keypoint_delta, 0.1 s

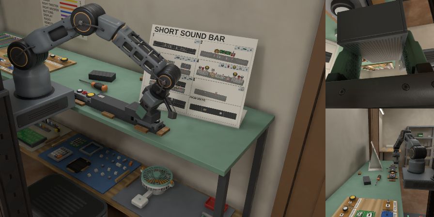R -41 600 1128, -41 86 29, -58 -1 -81, 59. Base. Camera 695, 2 46 89, 100 -4 0

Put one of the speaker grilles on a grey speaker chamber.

R513505516494500492505500508 B500500500
